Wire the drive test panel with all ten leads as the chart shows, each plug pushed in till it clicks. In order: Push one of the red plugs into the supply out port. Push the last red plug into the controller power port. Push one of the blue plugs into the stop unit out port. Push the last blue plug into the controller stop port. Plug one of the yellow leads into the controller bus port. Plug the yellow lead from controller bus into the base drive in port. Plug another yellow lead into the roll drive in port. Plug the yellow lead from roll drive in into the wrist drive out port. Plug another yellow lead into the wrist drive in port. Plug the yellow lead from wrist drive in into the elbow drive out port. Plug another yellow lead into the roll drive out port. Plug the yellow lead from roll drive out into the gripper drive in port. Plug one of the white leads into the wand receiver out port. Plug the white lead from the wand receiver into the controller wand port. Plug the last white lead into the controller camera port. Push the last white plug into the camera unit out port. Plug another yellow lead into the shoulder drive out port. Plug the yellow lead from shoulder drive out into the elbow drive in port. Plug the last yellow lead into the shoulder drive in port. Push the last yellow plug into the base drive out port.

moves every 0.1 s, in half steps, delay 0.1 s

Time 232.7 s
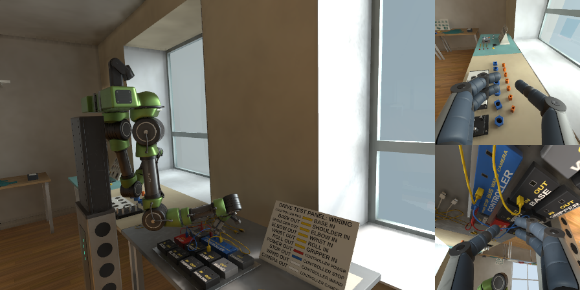C506 R495639569453583529468515406024t500479646i512520647m488520647e431605526 L374571755455535582589508545024t500521645i512481646m488480647e368602634

R516518631470470446500
R518520632471470444500
R517520634473470443500
R515522633476470443500
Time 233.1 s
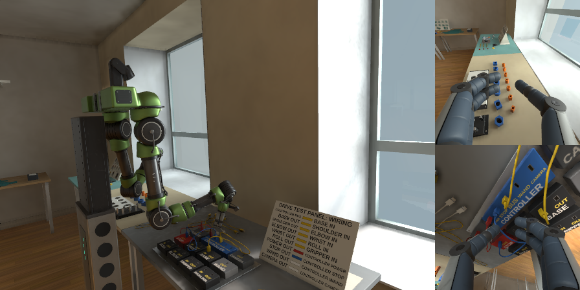C506 R499642589475597507487504401024t500479646i512520647m488520647e434605528 L374571755455535582589508545024t500521645i512481646m488480647e368602634

R515524633479470442500
R514526632480470440500
R514526632482472439500
R514526632484472440500
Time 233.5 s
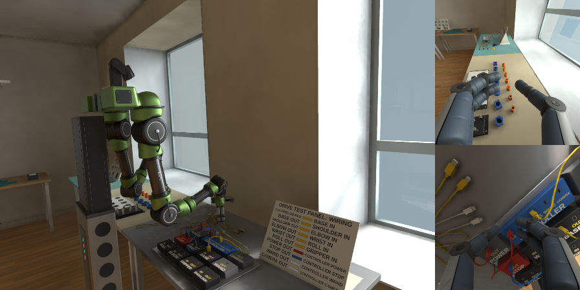C506 R502646609506600493502492400024t500479646i512520647m488520647e439604534 L374571755455535582589508545024t500521645i512481646m488480647e368602634

R514528630487470439500
R513528628487470439500
R513530628489470438500
R512530625492472437500
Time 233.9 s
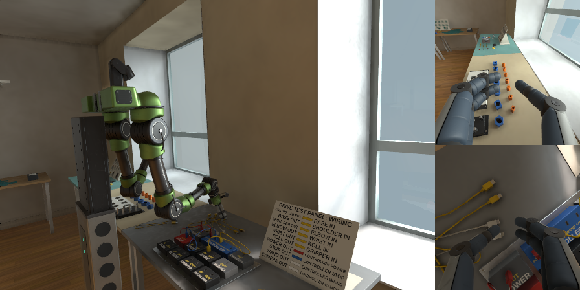C506 R506650630539591488513481403024t500479646i512520647m488520647e442602544 L374571755455535582589508545024t500521645i512481646m488480647e368602634

R512528616494474442500
R510526602498476448500
R508520577499480460500
R506516554500486471500
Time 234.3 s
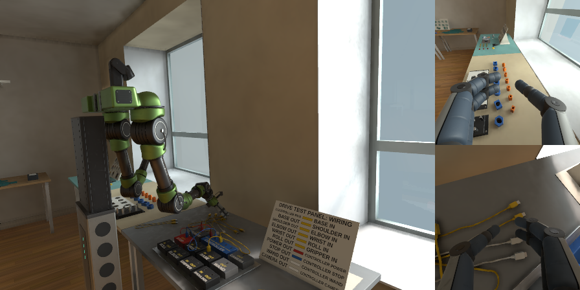C506 R508654648566575491519472406024t500479646i512520647m488520647e443599555 L374571755455535582589508545024t500521645i512481646m488480647e368602634

R504510529499492482500
R503504512
hold
hold
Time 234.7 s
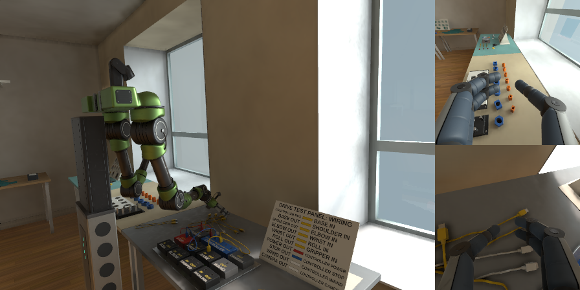C506 R509655654573568494520470407024t500479646i512520647m488520647e443598560 L374571755455535582589508545024t500521645i512481646m488480647e368602634

hold
hold
B496505504
B488513510
B479524518
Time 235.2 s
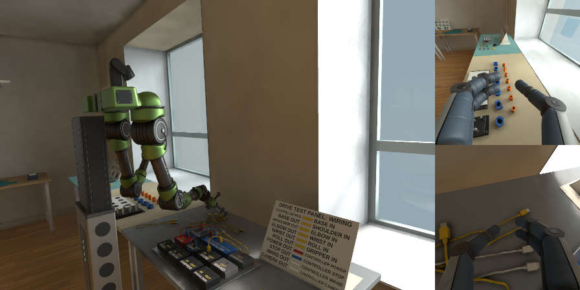C506 R508656655573568495521470407024t500479646i512520647m488520647e442598560 L372571755454535582588508546024t500521645i512481646m488480647e367602634

B471532525
B464540530
B459545534
B456548537
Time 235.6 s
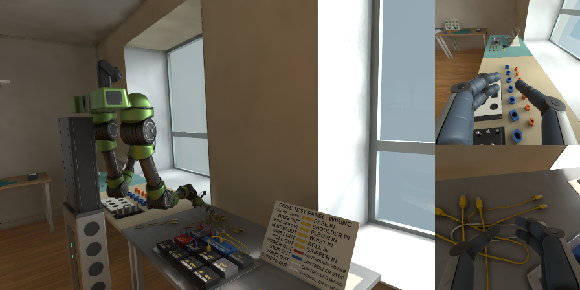C506 R481656667574568501528470409024t500479646i512520647m488520647e425598567 L338571757449535578585508552024t500521645i512481646m488480647e345602635

B454548539
B455548538
B458545536
R502498496 B463541532
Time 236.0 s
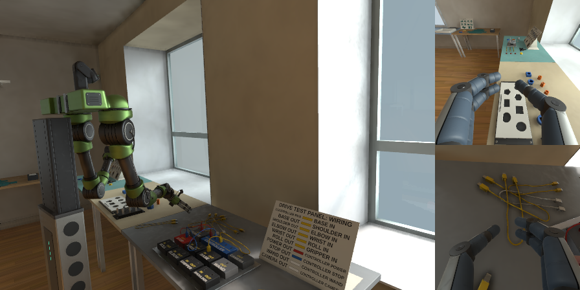C506 R441655681573567508538470412024t500479646i512520647m488520647e397598575 L289571755440535572579508561024t500521645i512481646m488480647e310602635

B469534527
B476526521
B485517514
B494508506
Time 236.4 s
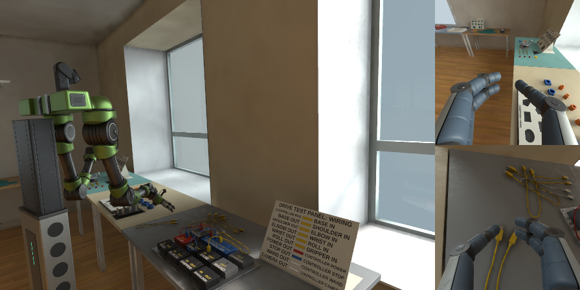C506 R414655688573567514544470415024t500479646i512520647m488520647e376598580 L257572751435536568574507567024t500521645i512481646m488480647e285602632

hold
hold
hold
hold
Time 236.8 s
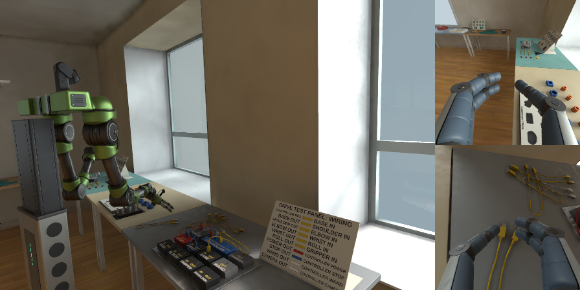C506 R413656689572568514545470416024t500479646i512520647m488520647e374598581 L257571750435535567574508567024t500521645i512481646m488480647e281602632

hold
hold
hold
hold
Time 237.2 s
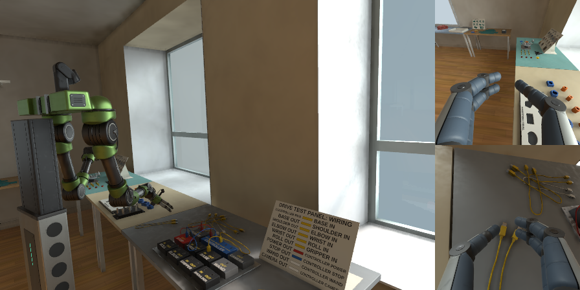C506 R412655689573567514544470416024t500479646i512520647m488520647e373598580 L255571750435535567574507567024t500521645i512481646m488480647e281602632

hold
hold
hold
hold
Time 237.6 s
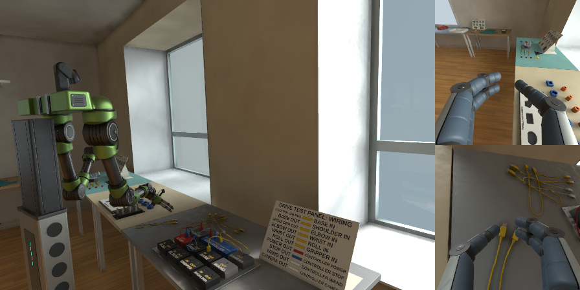C506 R413656689572568514544470416024t500479646i512520647m488520647e373598581 L256571750435535567574508567024t500521645i512481646m488480647e281602632

hold
R503504499
R506510501
R510518502
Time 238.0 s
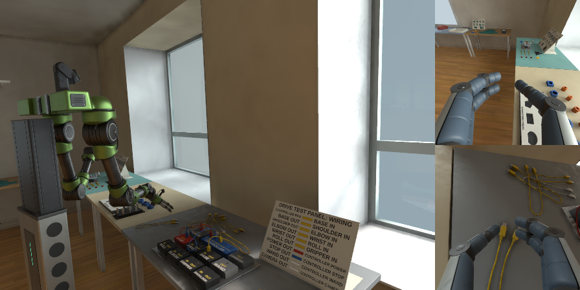C506 R413656689572567514544470416024t500479646i512520647m488520647e373598581 L256571750435535567574508567024t500521645i512481646m488480647e281602632

R510522502501500503500
R506522501
R504522500
hold
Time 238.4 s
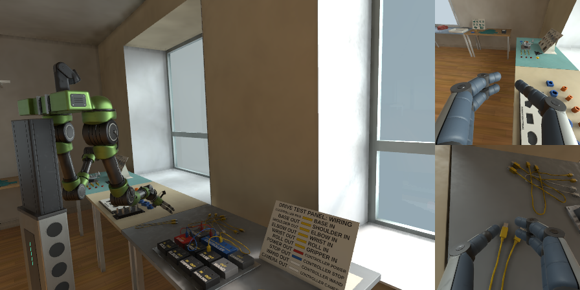C506 R414659689572568514545470416024t500479646i512520647m488520647e374597582 L256571750435535567574508567024t500521645i512481646m488480647e281602632

hold
R502502496
hold
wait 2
R502506496
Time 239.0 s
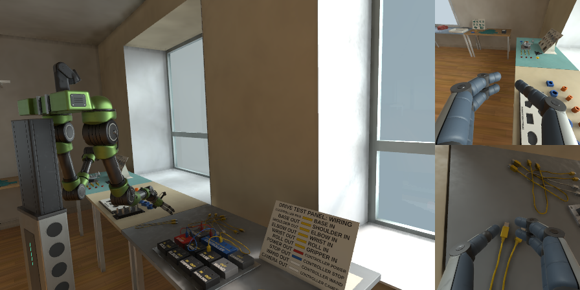C506 R414661689572568514545471416024t500479646i512520647m488520647e374597583 L256571750435535567574508567024t500521645i512481646m488480647e281602632

R502514496
R504530495
R507540494
R507546494
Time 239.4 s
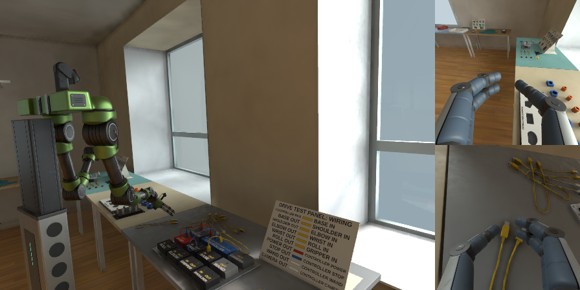C506 R414664689572568514545471416024t500479646i512520647m488520647e374596583 L256571750435535567574508567024t500521645i512481646m488480647e281602632

R505544494
R503540495
R500534496t500503500i500497500m500497500
R500526496t500504499i500497499m500497499
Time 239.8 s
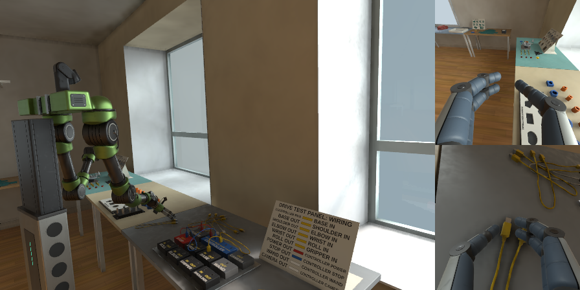C506 R415671689572568514545471415024t500479646i512520647m488520647e375595586 L256571750435535567574508567024t500521645i512481646m488480647e281602632

R499518497t500503500i500497500m500497500
R501510498t500502499m500498499
R501506498t500507498i500495499m500495499
Rt500512495i500491497m500490497
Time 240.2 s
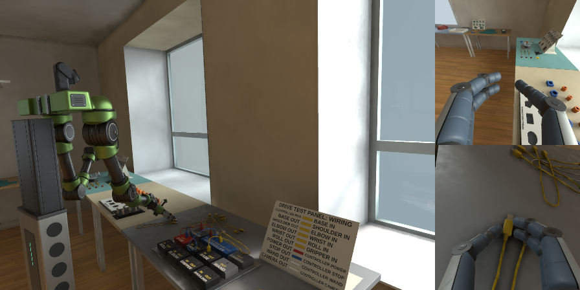C506 R415674689572568514545471416017t500483645i512517646m488517646e375594587 L256571750435535567574508567024t500521645i512481646m488480647e281602632

Rt500513495i500490496m500489497
Rt500508497i500493498m500492497
Rt500501500i500500501m500494498
Rt500499501i500503502m500494498
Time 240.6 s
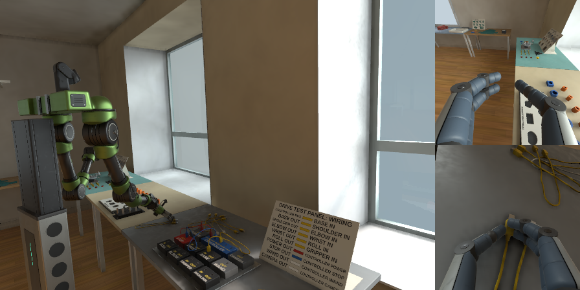C506 R415674689572568514545471416005t500489643i512508643m488515646e375594588 L256571750435535567574508567024t500521645i512481646m488480647e281602632

hold
Rt500502500
Rt500504499i500499500
Rt500506498i500498499m500493498
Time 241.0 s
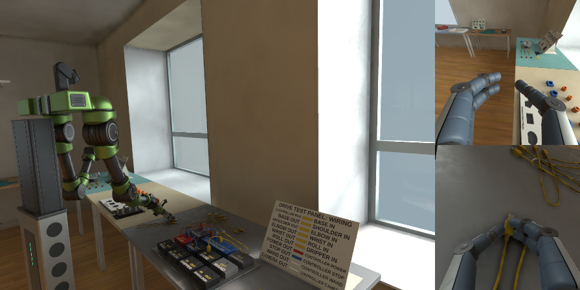C506 R415674689572568514545471416008t500487644i512511645m488514646e375594588 L256571750435535567574508567024t500521645i512481646m488480647e281602632

Rt500507498i500497499m500492498
Rt500508497i500497499m500491497
Rt500508496i500496498m500489496
Rt500512494i500494497m500485494
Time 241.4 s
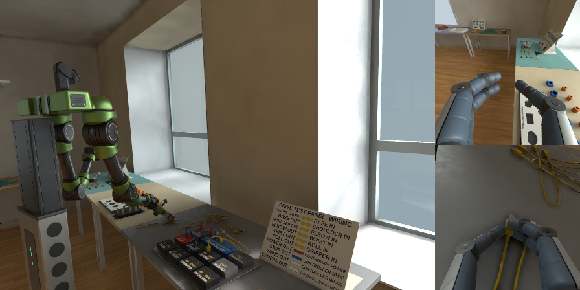C506 R415674689572568514545471416005t500489644i512508644m488515646e375594588 L256571750435535567574508567024t500521645i512481646m488480647e281602632

R502492496t500520489i500489494m500479490
R502480496i500490495m500477490
R500460496t500517491i500494497m500478490
R500438496t500509496i500501501m500480492
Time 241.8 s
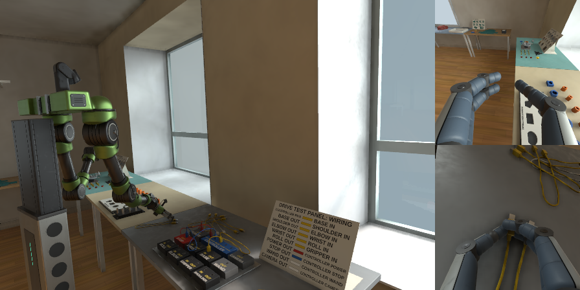C506 R415673688572568514545471416000t500492642i512500640m488516647e375595587 L256571750435535567574508567024t500521645i512481646m488480647e281602632

R495414491502502496500t500503500i500506503m500484494
R494396484503502495500t500503500
R489380475503504488500m500485494
R488372468502506486500t500509496i500499500m500484493
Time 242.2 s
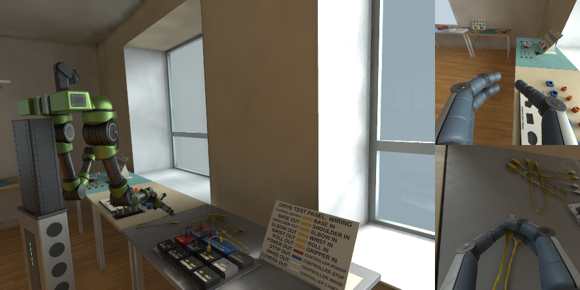C506 R415660687573567514544471415003t500489644i512505642m488515646e374597581 L256571750435535567574508567024t500521645i512481646m488480647e281602632

R485364462502508481500t500512494i500496499m500483493
R484362459503510479500t500515493i500494498m500481492
R483360457503510479500t500517491i500493497m500479490
R481360456503510479500t500518490i500493496m500476488
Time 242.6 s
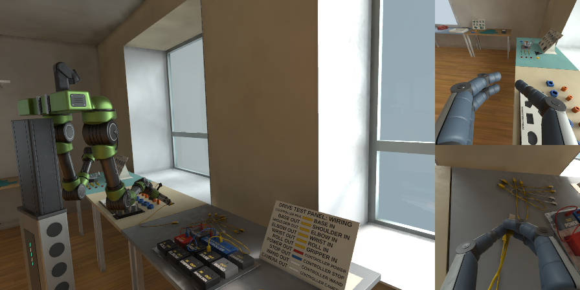C506 R412639682579560513538468413000t500491643i512501642m488515647e372600574 L256571750435535567574508567024t500521645i512481646m488480647e281602632

R481358456503510479500t500519490m500475488
R481360456501510478500i500494497m500473487
R484360457501510478500
R488360459501508478500
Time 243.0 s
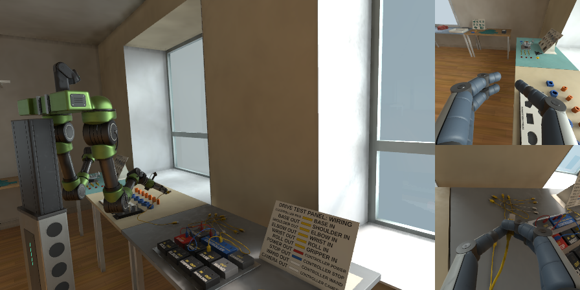C506 R409617675585551510531466411000t500492642i512499640m488515647e370601570 L256571750435535567574508567024t500521645i512481646m488480647e281602632

R494358462501508478500
R499358464501508478500
R505356465502510481500
R509356467502508481500
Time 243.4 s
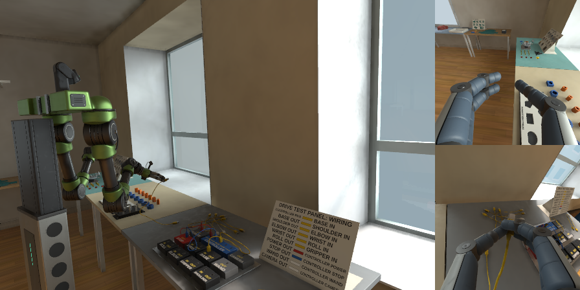C506 R409595670591541507523464410000t500492642i512499640m488515647e369601571 L256571750435535567574508567024t500521645i512481646m488480647e281602632

R513356467502508481500
R515358467500508480500
R517358468499508482500
R517356468499508482500t500518491m500472486
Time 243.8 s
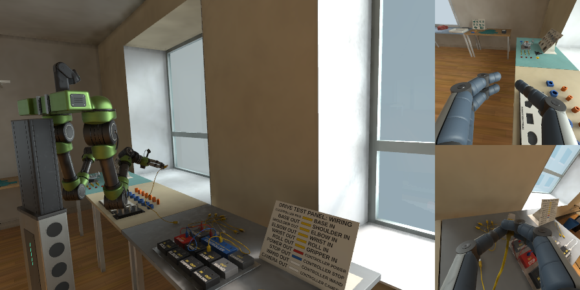C506 R411573665595532504516462409000t500492642i512499640m488515647e368599576 L256571750435535567574508567024t500521645i512481646m488480647e281602632

R515356467499508482500t500513495i500499500m500476489
R515358467499508482500t500507498i500503501m500480491
R515358467500508480500t500504500i500505503m500483493
R515358467499508482500t500505499
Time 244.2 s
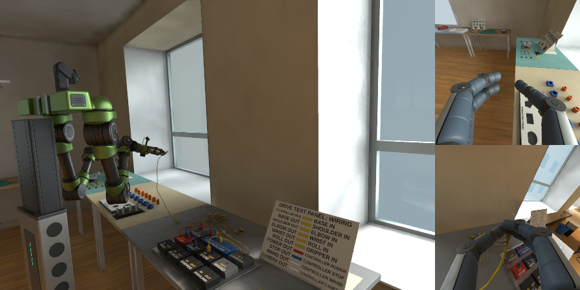C506 R413550661597523500509461408000t500490644i512500641m488515647e366595585 L256571750435535567574508567024t500521645i512481646m488480647e281602632

R515358467499508482500t500506498
R517358468499508482500t500508496i500501500m500485494
R516368470501506483500
R513384473500506485500
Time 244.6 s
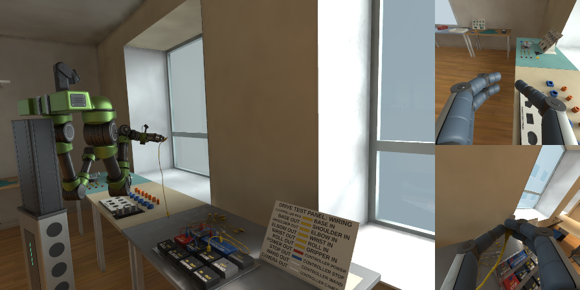C506 R416528656599513496502460408003t500489645i512504643m488514646e365589597 L256571750435535567574508567024t500521645i512481646m488480647e281602632

R510410478499504488500
R508434484500504491500
R506460487
hold
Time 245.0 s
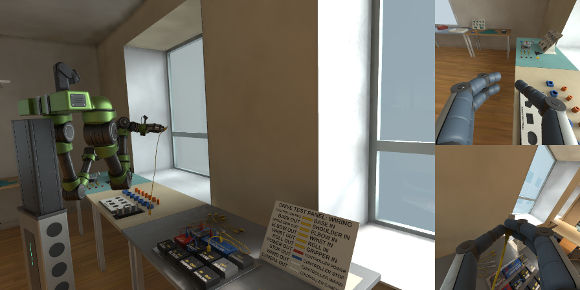C506 R417514654600507494497460408003t500489644i512504643m488514646e364582606 L256571750435535567574508567024t500521645i512481646m488480647e281602632

hold
hold
hold
hold
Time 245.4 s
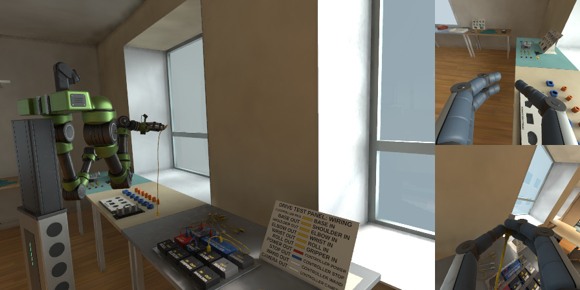C506 R417512653600506493496460408003t500489644i512504643m488514646e364581607 L256571750435535567574508567024t500521645i512481646m488480647e281602632

hold
R500500496
hold
hold
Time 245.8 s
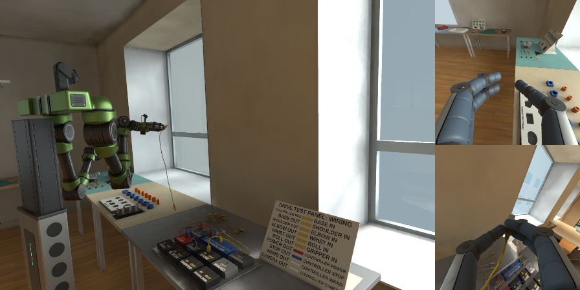C506 R417512653600506493496460408003t500489644i512504643m488514646e364581607 L256571750435535567574508567024t500521645i512481646m488480647e281602632

hold
hold
hold
hold
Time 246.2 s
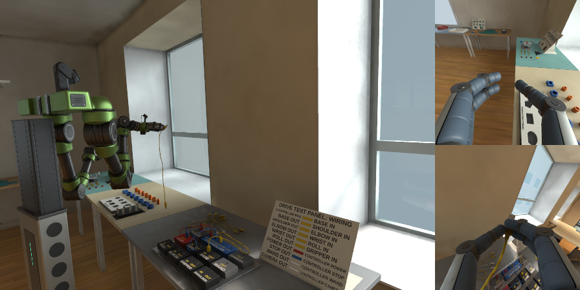C506 R417512653600506493496460408003t500489644i512504643m488514646e364581607 L256571750435535567574508567024t500521645i512481646m488480647e281602632

hold
hold
hold
hold
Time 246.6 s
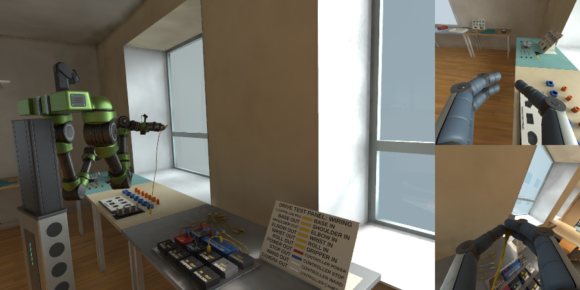C506 R417512653600506493496460408003t500489644i512504643m488514646e364581607 L256571750435535567574508567024t500521645i512481646m488480647e281602632

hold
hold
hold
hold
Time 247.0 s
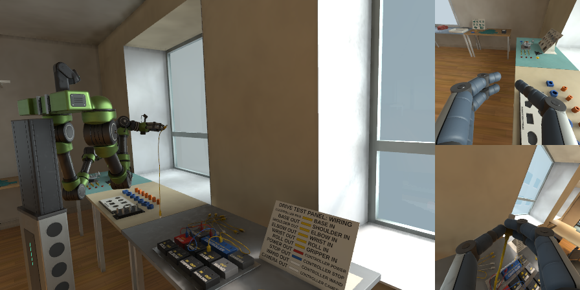C506 R417512653600506493496460408003t500489644i512504643m488514646e364581607 L256571750435535567574508567024t500521645i512481646m488480647e281602632

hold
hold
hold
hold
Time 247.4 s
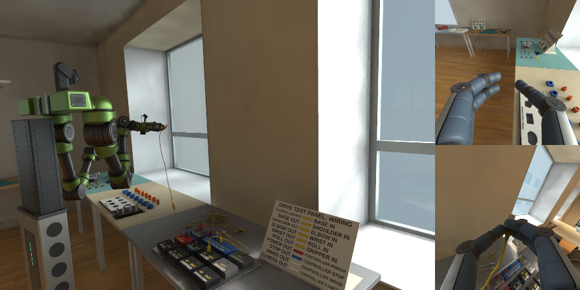C506 R417512653600506493496460408003t500489644i512504643m488514646e364581607 L256571750435535567574508567024t500521645i512481646m488480647e281602632

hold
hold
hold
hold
